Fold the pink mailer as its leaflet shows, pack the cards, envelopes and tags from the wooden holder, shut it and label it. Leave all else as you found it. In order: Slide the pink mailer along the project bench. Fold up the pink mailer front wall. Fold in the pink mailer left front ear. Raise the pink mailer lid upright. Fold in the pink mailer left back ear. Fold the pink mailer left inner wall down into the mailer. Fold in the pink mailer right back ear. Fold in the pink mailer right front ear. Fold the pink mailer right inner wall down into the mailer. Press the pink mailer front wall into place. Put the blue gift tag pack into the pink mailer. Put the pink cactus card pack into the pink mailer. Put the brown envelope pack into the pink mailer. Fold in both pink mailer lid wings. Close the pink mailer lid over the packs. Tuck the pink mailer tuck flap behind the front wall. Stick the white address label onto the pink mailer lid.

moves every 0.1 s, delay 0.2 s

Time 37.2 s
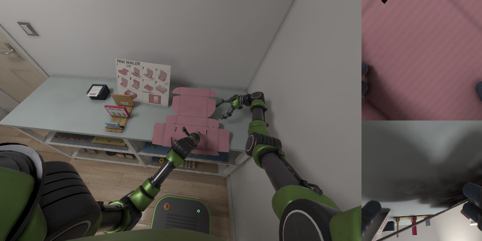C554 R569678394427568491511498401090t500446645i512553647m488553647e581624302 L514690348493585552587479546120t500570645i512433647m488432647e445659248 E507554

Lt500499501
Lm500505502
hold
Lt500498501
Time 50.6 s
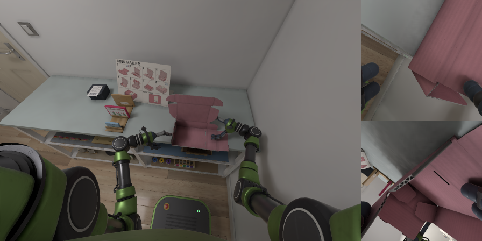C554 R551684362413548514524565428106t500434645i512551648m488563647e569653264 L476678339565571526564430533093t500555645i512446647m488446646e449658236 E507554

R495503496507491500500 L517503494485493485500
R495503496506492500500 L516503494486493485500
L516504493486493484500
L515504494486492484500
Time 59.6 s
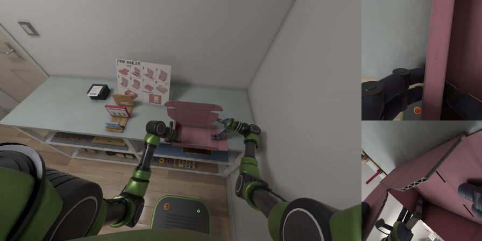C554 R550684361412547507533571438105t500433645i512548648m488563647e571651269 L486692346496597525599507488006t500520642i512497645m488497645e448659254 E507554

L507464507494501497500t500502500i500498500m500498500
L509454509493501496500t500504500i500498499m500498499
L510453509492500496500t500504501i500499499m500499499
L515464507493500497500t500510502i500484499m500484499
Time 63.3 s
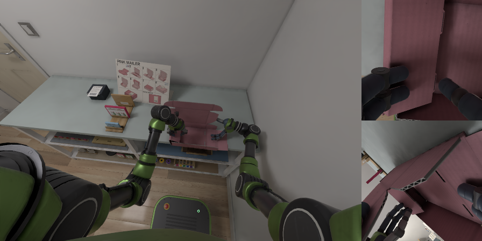C554 R550684361412547507533572438105t500433645i512547648m488563647e570651270 L495678351501599511599501487031t500527645i512478645m488480644e453656271 E507554

Li500492503m500487505
L498511499500500500500i500491503m500486505
L498510498501500505500i500490503m500485505
L499508497502499511500i500490503m500484505
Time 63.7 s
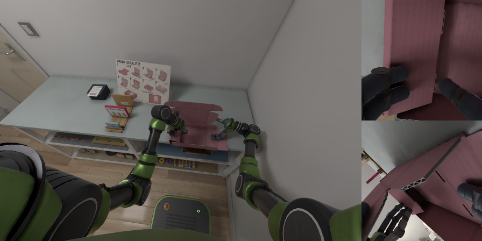C554 R550684361412547507533572438105t500433645i512547648m488563647e570651270 L495678351500599511599501487031t500527645i512478645m488480644e453656272 E507554

L499506496503498516500i500489503m500483505
L498504495503498518500m500482505
L495503495504497518500i500489502m500481504
L492503495505497518500m500481504
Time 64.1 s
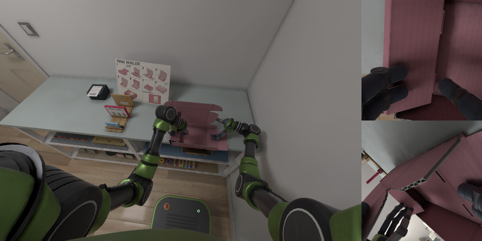C554 R549684361412547507533571438105t500433645i512547648m488563647e570651269 L496679350489598514598513488033t500527645i512476646m488478645e454656271 E507554

L489504495506497518500m500481503
R498505499 L487504495506497518500m500481503
L488504496505498513500i500501500m500480503
L491504497i500506499
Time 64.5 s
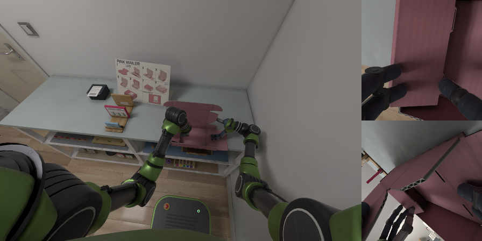C554 R549684361412547507533571438105t500433645i512547648m488563647e570651269 L495678349468593519594534492038t500527645i512468648m488476647e457655271 E507554

Li500507498m500497500
Li500506499m500511498
Li500503499m500514497
Lt500498500
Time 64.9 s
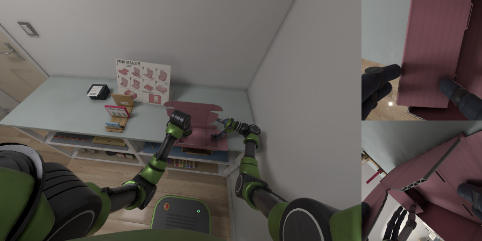C554 R550684361412547507533571438105t500433645i512547648m488563647e570651269 L492679348458588522589544495047t500529646i512470647m488459649e458656269 E507554

L498501499500500499500t500505500i500494500m500499499
L495502499500500495500t500506500
L493504498500501490500t500507500m500497499
L491507497500503486500
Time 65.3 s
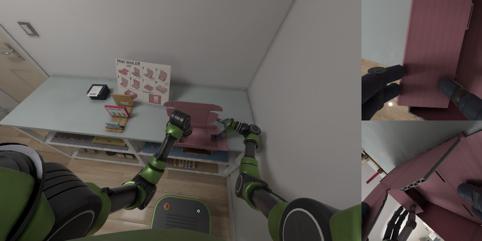C554 R550684361412547507533571438105t500433645i512547648m488563647e570651269 L492679348458588522590544495041t500529646i512472647m488469647e458656269 E507554

L492511496500504484500t500504500m500499500
L492514496501504482500
L492516496501504481500
L491516496501504481500m500501500
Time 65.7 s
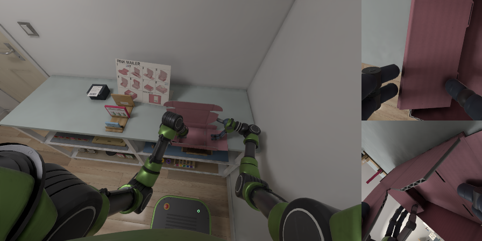C554 R550684361412547507533571438105t500433645i512547648m488563647e570651269 L490681347471593523595531493052t500536645i512467647m488466646e453657265 E507554

L489517497501504481500t500499500
L487519498501504483500t500498500
L486519498500504485500t500496500
L489517498t500494501
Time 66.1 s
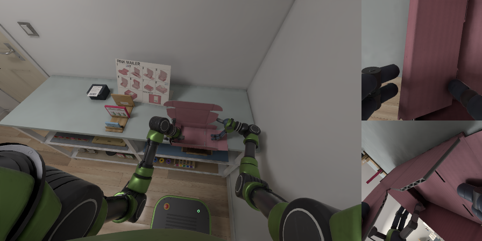C554 R550684361412547507533571438105t500433645i512547648m488563647e571651269 L489685346492597525599511489054t500538645i512467647m488466647e448658257 E507554

L492515498t500491501
Lt500487501
Lt500484501
L495513497499500504500t500482500
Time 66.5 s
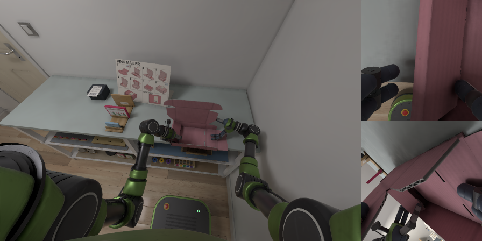C554 R549684361412547507533571438106t500432645i512547648m488563647e570651269 L486687347512596526599492485060t500544645i512467647m488467647e446659254 E507554

Lt500481500
Lt500479499
Lt500478499
Lt500477499
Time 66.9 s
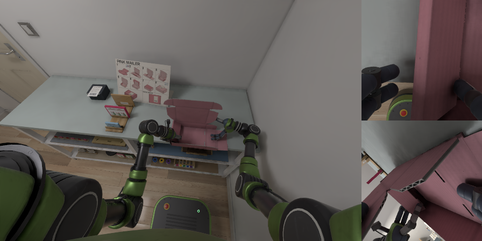C554 R549684361412547507532571437106t500432645i512547648m488563647e570651270 L486687347513596526599491485059t500543646i512467647m488467647e446659254 E507554

Lt500476498
Lt500475498
R498505499502499500500 Lt500474497
Lt500473497
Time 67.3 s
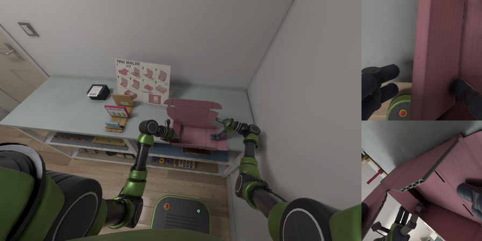C554 R549684361412547507532571437106t500431645i512547648m488563647e570651270 L486687347513596527598491485057t500542646i512467647m488467647e446659253 E507554

Lt500472496
L493513498t500471496
L496509498t500471495
L499504498t500470495
L503499499498501504500t500475495
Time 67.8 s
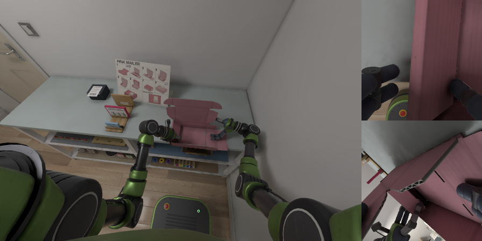C554 R549684361412546507532571437106t500431644i512547648m488563647e570651270 L487687347513596527598491485054t500539646i512467647m488467647e446659254 E507554

Rt500500501i500521498m500504500 L505495499499501502500t500483496
L506492500499501499500t500488496
Rt500505500i500513498m500497499 L507490500500502497500t500491497
R500505499t500503500i500516498m500500499 L508490500499502495500t500496498i500505499m500505499
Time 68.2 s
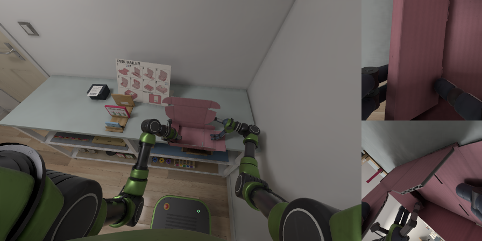C554 R549684361411546507532571438104t500433645i512546649m488563647e571651269 L489686346511596525599492485040t500521645i512464647m488464647e447659254 E507554

Rt500504500i500512498m500497499 L509492500499502494500t500501500i500507499m500507499
Ri500513498 L508494500t500505501i500509499m500509499
L507497500500501497500t500509502i500510499m500510499
L504498500t500510502i500511499m500511499
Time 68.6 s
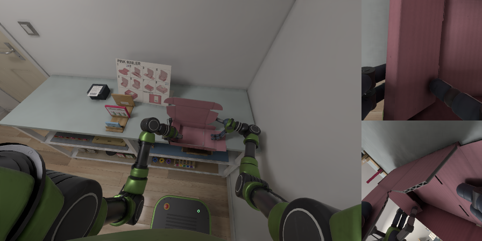C554 R550684361412547507533572438101t500436645i512547648m488561647e571651269 L491683346517596523598487484040t500518643i512461647m488461647e448658255 E507554

Lt500510501i500513498m500513498
Lt500509501i500514498m500514499
Li500514497m500515498
Li500509499m500509499
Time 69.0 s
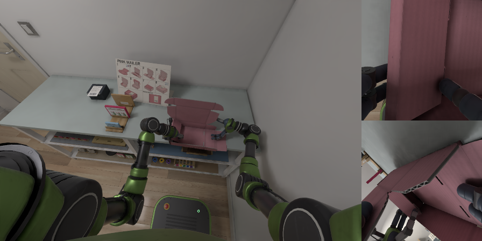C554 R550684361412547507533572439100t500436645i512547648m488560646e571651269 L491683346518596523598485484051t500529645i512462647m488462647e447658255 E507554

Lt500494499i500505499m500505499
Lt500488498i500508499m500508499
L502500501500501496500t500483496i500513498m500513498
L499501501499501491500i500515498m500515498
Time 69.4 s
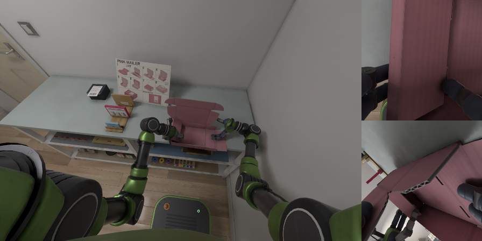C554 R550684361412547507533572439100t500436645i512547647m488560646e571651269 L491683346518596523598485484052t500531645i512462646m488462647e447658255 E507554

L497503501498501487500t500497499i500511499m500511499
L496503501497501486500t500503501i500507499m500507499
L496503501497501485500t500506502i500504500m500504500
L495503501497501486500t500506502i500502500m500503500
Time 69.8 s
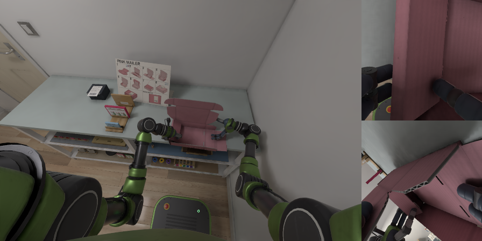C554 R550684361412547507533572439100t500436645i512547647m488560646e571651269 L491684346528594521596476483041t500521643i512464646m488463647e447658255 E507554

L497503500498501489500t500505501i500501500m500502500
L498501500m500501500
L500500500i500499500
Lt500506500i500503500m500504500
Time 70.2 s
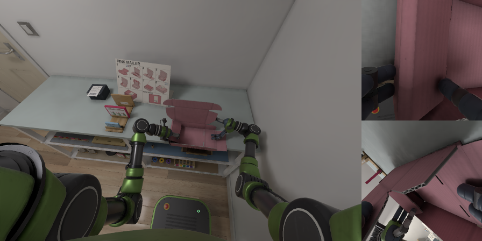C554 R550684361412547507534572439100t500436645i512547647m488560646e571651269 L489685346541589518591461484047t500528645i512464646m488463647e446658255 E507554

Li500504500m500505500
Lm500506500
L498499499499496502500i500505501
L496498498498490505500m500506500
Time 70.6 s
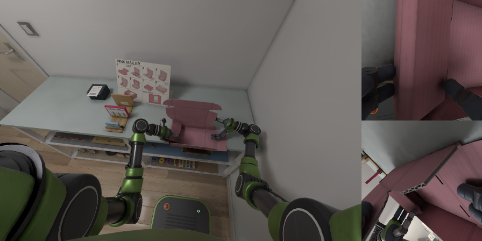C554 R550684361412547507534572439100t500436645i512547647m488560646e571651269 L489685346542589517590461484052t500533645i512465646m488464647e446658255 E507554

L494497497497485507500
L494497496496483506500m500504500
L495497495496482504500t500500501i500499500
L496497495495481502500m500501500
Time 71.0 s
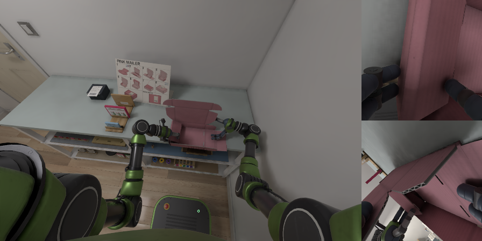C554 R550684361412547507533572439100t500436645i512547647m488560646e571651269 L488684346536591519593464493049t500534645i512469647m488468647e446659252 E507554

L497498494496480501500m500499500
L498498494496480500500m500498500
L499499494496480500500
L500498494496481500500t500498499i500499499
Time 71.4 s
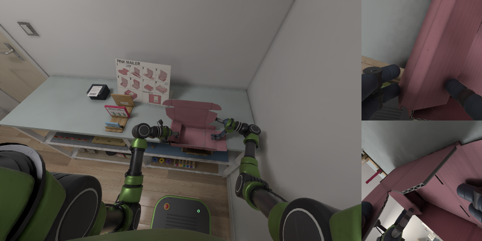C554 R550684361412547507533572439100t500436645i512547647m488560646e571651269 L486683344527594522593468519050t500535646i512468647m488469647e446659247 E507554

L502499494496481500500m500499499
L502499494496481500500
L502500496497486500500t500498500
L501500498499492499500
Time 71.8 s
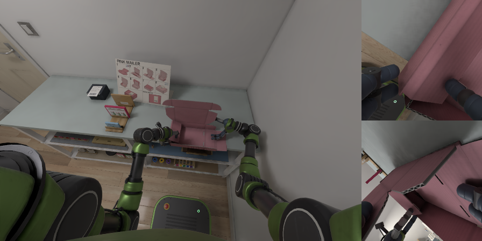C554 R550684361412547507533572439100t500436645i512547647m488560646e571651269 L486683342522595522586470541050t500534645i512467646m488467646e444658241 E507554

L500500499
hold
Lt500499500
hold
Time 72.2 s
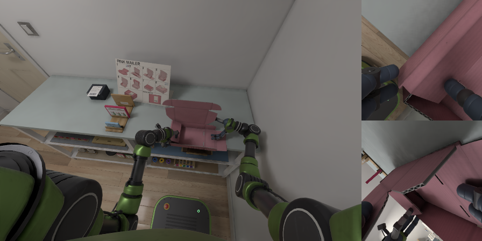C554 R550684361412547507533572439100t500436645i512547647m488560646e571651269 L487683342521595523581470550050t500534645i512467646m488466646e444658239 E507554

hold
L499500499
L498500499t500499500
hold
Lt500499500m500501501
Lt500499500
hold
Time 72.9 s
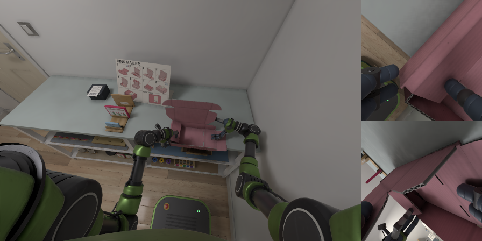C554 R550684361412547507533572439100t500436645i512546647m488560646e571651269 L486683342521595523581470550050t500534646i512467646m488467647e444658238 E507554

hold
R498505499499500501500 L501500499499499501500
R498506499 L502499499498498501500
R498507499498500501500 L503498500497498501500
R498507499498500501500 L504498500498497500500
L504498500499497498500
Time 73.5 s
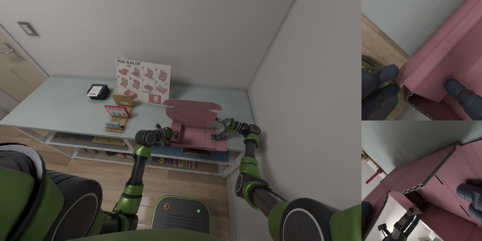C554 R550684361412547507533571438099t500436645i512546647m488560646e571650269 L487683341520596522581471551050t500534646i512467646m488467647e444658239 E507554

R497506499499500501500 L504499500501497497500
R497506499 L503499501501497496500
L503499501502497496500t500501500
R497506499 L502500502503498495500
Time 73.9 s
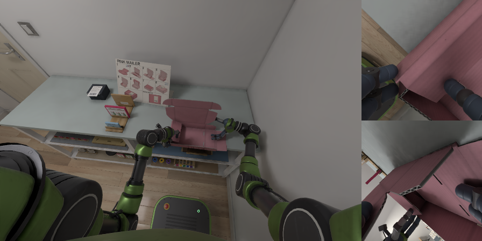C554 R550684361412547506533570437099t500436645i512545647m488560646e571650270 L488682342521595522579470554050t500533646i512466646m488467647e444658239 E507554

L502500502503498495500
L502500503503499495500i500503501m500502499
L502500503503499496500
Lm500503499
